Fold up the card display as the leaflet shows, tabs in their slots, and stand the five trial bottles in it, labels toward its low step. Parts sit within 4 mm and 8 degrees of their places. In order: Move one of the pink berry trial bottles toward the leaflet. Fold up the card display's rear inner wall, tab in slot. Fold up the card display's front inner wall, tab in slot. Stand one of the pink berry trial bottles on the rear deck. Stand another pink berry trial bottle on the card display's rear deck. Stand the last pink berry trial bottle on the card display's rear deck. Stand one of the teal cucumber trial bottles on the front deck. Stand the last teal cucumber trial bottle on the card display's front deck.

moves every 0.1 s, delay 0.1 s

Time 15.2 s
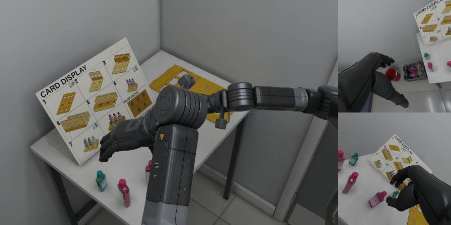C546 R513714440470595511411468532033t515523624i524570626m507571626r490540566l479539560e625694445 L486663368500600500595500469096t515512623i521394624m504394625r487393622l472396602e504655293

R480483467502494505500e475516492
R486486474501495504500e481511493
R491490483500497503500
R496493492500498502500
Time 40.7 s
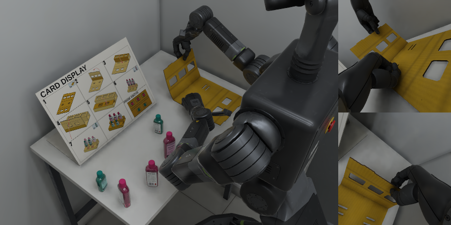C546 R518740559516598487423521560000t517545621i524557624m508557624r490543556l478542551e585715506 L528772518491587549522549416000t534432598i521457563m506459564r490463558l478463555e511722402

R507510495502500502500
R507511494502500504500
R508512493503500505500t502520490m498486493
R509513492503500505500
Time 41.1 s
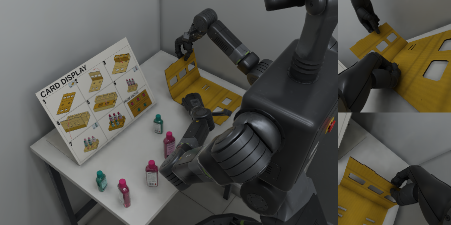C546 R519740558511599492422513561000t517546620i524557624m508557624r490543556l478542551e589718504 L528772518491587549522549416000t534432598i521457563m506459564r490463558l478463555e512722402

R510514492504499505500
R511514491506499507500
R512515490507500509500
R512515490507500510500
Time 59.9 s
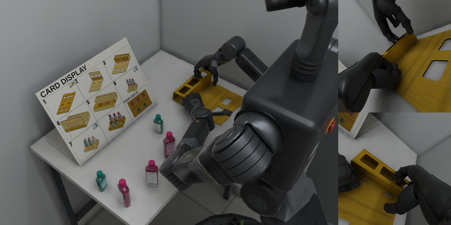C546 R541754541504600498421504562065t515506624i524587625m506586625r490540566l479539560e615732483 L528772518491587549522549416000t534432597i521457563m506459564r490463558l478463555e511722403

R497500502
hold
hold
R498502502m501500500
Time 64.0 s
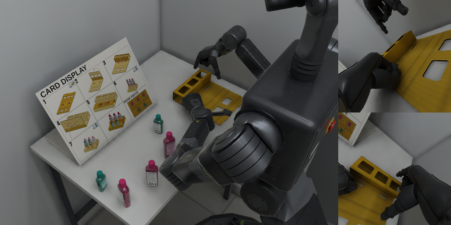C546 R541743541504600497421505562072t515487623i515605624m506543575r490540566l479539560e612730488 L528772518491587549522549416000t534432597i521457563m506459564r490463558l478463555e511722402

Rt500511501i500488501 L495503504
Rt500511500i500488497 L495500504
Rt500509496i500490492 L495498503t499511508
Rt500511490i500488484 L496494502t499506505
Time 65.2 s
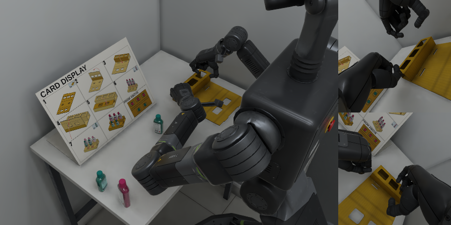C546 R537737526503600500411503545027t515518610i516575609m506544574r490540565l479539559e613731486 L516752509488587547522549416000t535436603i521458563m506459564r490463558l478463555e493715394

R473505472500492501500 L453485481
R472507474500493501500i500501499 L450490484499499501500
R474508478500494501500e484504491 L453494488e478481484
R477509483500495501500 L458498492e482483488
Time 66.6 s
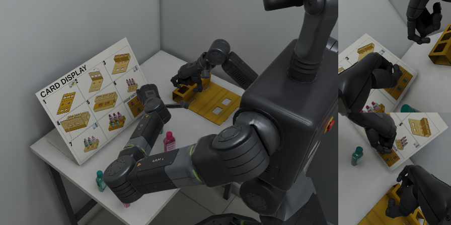C546 R520742510501600500405501530030t516516607i516578607m506544575r490540566l479539560e604733480 L485745499486588546522548415000t535435602i521458563m506459564r490463558l478463555e477703380

hold
hold
hold
B499500497
B497501488
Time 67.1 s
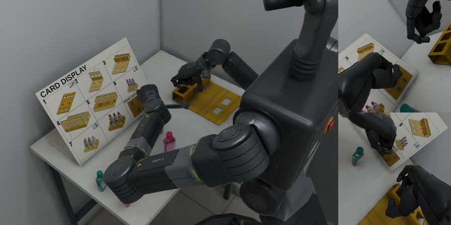C546 R520741509501600500405501530030t516516607i516578607m506544575r490540566l479539560e604733480 L485746499486588546522548415000t535435602i521458563m506459564r490463558l478463555e477703380

B493502474
B489502459
B486503446
B484504437
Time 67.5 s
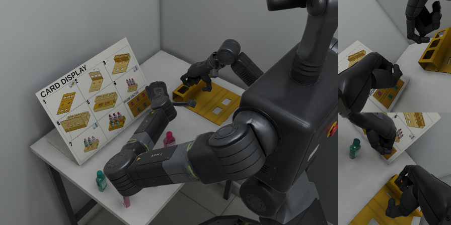C546 R532741512501600499408501539030t516516607i516578607m506544575r490540566l479539560e611733476 L496746504491588547515548414000t535435602i521458563m506459564r490463558l478463555e477703385

B482505431
B481505429
B481506427
B483505431
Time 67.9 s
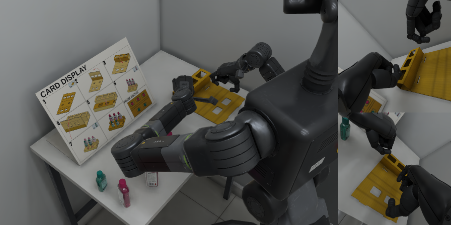C546 R556741513501600499417501555030t516516607i516578607m506544575r490540566l479539560e629733461 L519746512500588548498548412000t535435602i521458563m506459564r490463558l478463555e479703400

B484504438
B486504446
B489503458
B493502471
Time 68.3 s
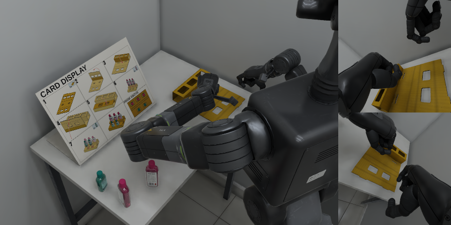C546 R582741508501600499430501571030t516516607i516578607m506544575r490540566l479539560e642733444 L546746515509588547480548415000t535435602i521458563m506459564r490463558l478463555e483703413

B496501486
hold
hold
hold
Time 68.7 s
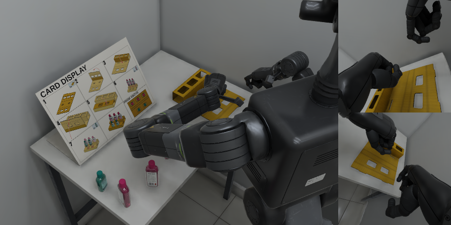C546 R587741506501600499433501574030t516516607i516578607m506544575r490540566l479539560e645733439 L551746515511588547477548415000t535435602i521458563m506459564r490463558l478463555e485703416

hold
hold
R484506499500497500500e497499503 L487500506
R468514499500495500500e496497509 L473502514
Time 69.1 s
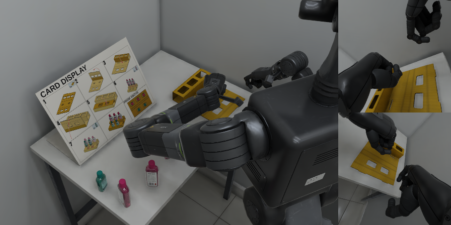C546 R586741507501600499432501574030t516516607i516578607m506544575r490540566l479539560e645733439 L551746515511588547477548415000t535435602i521458563m506459564r490463558l478463555e485703416

R458523500501494500500e491498509 L461505522
R457528502501493501500e491498511 L458508526
R460531502501493501500e492497511 L456510529500499499500
R466532501500494501500e492497509 L458512529
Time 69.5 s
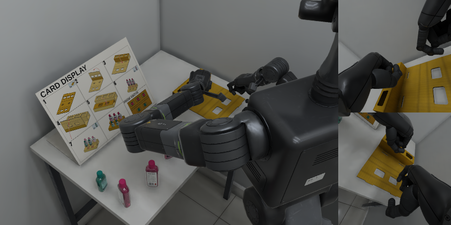C546 R570751507501600500426501567030t516516607i516578607m506544575r490540566l479539560e642732443 L535749524511588547477548415000t535435602i521458563m506459564r490463558l478463555e482699417

R474531500500495501500e497496510 L465515525
R482527500501496501500e501497508 L473516521
R492516500 L484511512
R498506499500499501500
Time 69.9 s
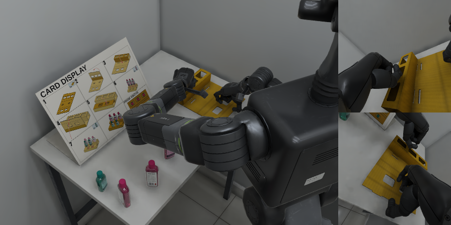C546 R560763508501600500422500562030t516516607i516578607m506544575r490540566l479539560e640731447 L522755534512588547478548415000t535435602i521458563m506459564r490463558l478463555e484696422

R500500499
hold
hold
R499505499 L500506499
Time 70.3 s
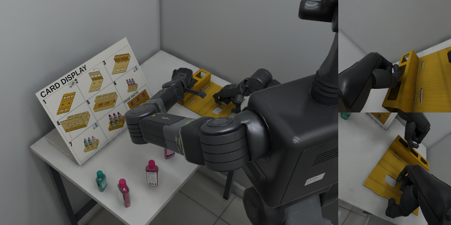C546 R560764507500600500421500562030t516516607i516578607m506544575r490540566l479539560e640731447 L521755534512588547478548415000t535435602i521458563m506459564r490463558l478463555e485696423

R498511499 L499512500500501499500
R499514498 L499514499
R500512499 L499510500
R500511499 L500507499
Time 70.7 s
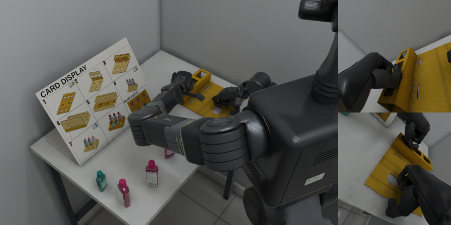C546 R559768507500600500421500562030t516516607i516578607m506544575r490540566l479539560e640731446 L521760534513588547478548415000t535435602i521458563m506459564r490463558l478463555e488699423

R500510499 L500507499
R500508499 L501509499
L501510499t499502502
Rt500499500 L501510500
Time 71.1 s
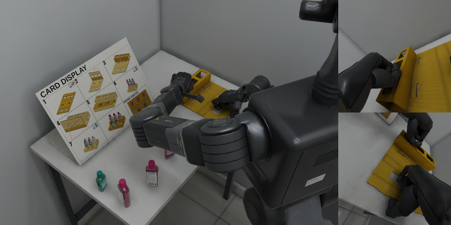C546 R559771507500600500421500562030t516516607i516578607m506544575r490540566l479539560e640731446 L521761534513587547478549416000t535432599i521457563m506459564r490463558l478463555e489700423

R500503501 Lt499504504
hold
Lt499505505
Lt499506505
L501511500t499506506
Rt501498501 L500514500t499507506
L500515499
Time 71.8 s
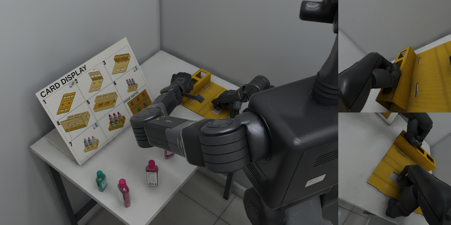C546 R559771507500600500421500562030t515516607i516578607m506544575r490540566l479539560e640731446 L521761534514587547478549416000t534432599i521457563m506459564r490463558l478463555e489700423

L500516500t499508507
L500516500
Lt499509508
Lt499510508
hold
Lt499511509
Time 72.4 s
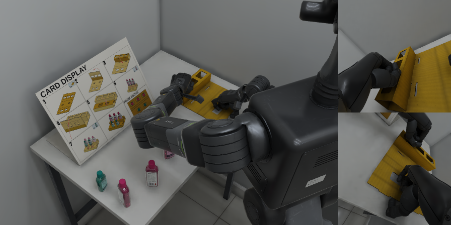C546 R559771507500600500421500562030t515516607i516578607m506544575r490540566l479539560e640731446 L521761534515587547479549416000t534431598i521457563m506459564r490463558l478463555e490700423

Rt501501499i500497500 Lt499512509
Rt501504499i500495500 L500517500t499512510
Lt499513510
Rt501505500i501495501
Rt501504500i501495501 Lt499514510
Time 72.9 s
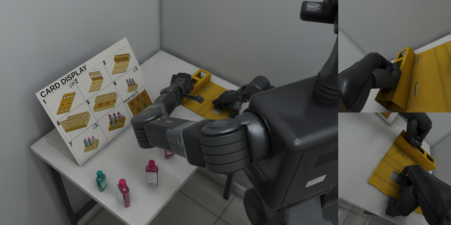C546 R559772507500600500421500562025t516519606i516574607m506544575r490540566l479539560e640731446 L521761534515587547479549416000t534431599i521457563m506459564r490463558l478463555e490700423

L500518500500499503500t499514511
Rt500501500i500495500 Lt499515511
Rt500501499i500497499m500500499r500500499l500500499
Rt500502499i500496499m500500498r500500498l500500498 Lt499516511
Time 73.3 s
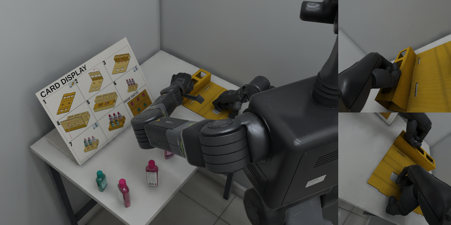C546 R559771507499600500421499562021t516521607i517570608m506544574r490540566l479539560e640731446 L521761534515587548479550416000t534432599i521457563m506459564r490463558l478463555e490701423

R501500501499500498500t500504499i501495499m500500497
R502497500498500497500r500500498l501500498 Li500501501
R502497501t500504499i501493498m500500498r500501498 Lt498517512
Rt500504499i501492497m500500498r500501498l500500498 Lt498518513
R501500501t500505499i501491497m500500498r500501498
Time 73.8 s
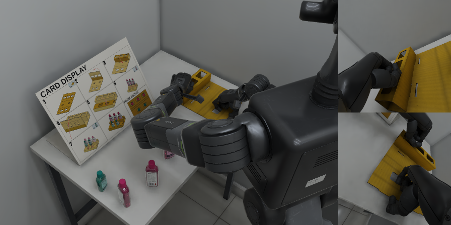C546 R559771507502600499421502562020t517522606i517571608m506544571r490540564l479539557e639731446 L521761534515587547479550416000t534432599i521458563m506459564r490463558l478463555e490701423

Ri501490496m500500498l500501498 Lt498517512
Rt501506498i502490496r500500498
Ri502489496m500500498
Rt501507498i502488495
Rl500500499
Rt500508498i502487495m500500499r500501499
Rt500509497i502487494 Lt498517511
Rt501510497i503486494m500500499
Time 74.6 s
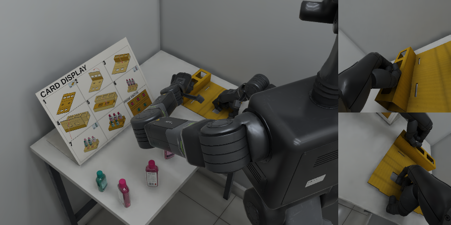C546 R559770507502600499421502562020t517522607i517571609m506544567r490542560l478540554e639731447 L521761534515587547479550416000t534433599i521458563m506459564r490463558l478463555e490701423

Lt498519512
Rt501511497i503485493m500500499r499500499l500500499
hold
Rt500512496i502483492m500501499r500500498l500501499 L499519499t499518512
hold
Rt500513496i502482492m500501498l501501499 Lt499517512
hold
R501500501499500499500t501515495i503481491r500501499l500500499
R501497502497500496500
R500494502494500493500t502516494i504480490m500500499l500500499e494493517
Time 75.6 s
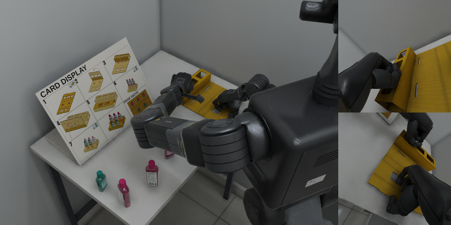C546 R559770507502600499421503562021t516523607i517572609m506545564r490542558l479541552e639731447 L521761534515587547479549416000t534433599i521458563m506459564r490463558l478463555e490701423

R499492503491501490500e491487527
R498490503490501487500e486484530 Lt499516512
R497488504488500486500m500500499r499500499e480481532
R496487504487500485500e477477534
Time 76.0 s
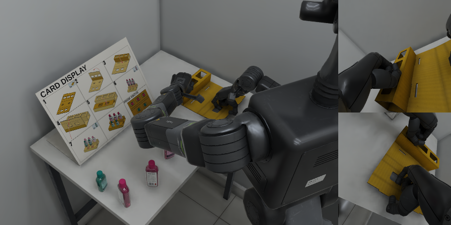C546 R559768507515598489423519561021t517523607i517571609m506545563r490543557l478541552e635727456 L521761534515587547479549416000t534433599i521458563m506459564r490463558l478463555e490700423

R496486505487500484500
R495486506488500485500 Lt498516511
R495487505491500489500
R496488505 L499518499t498515511
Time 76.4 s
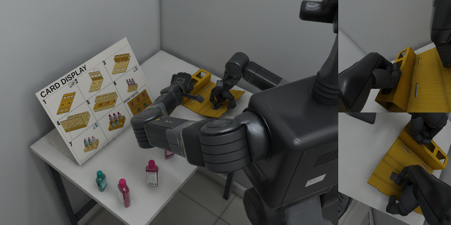C546 R558762508535590472430544556021t517523607i517571609m506545563r490543556l478541551e624718467 L521761534515587547479549416000t534433599i521458563m506459564r490463558l478463555e490700423

R496489505499500498500
R496491505t501516494i503479488r500501499e498492508
R497493504
hold
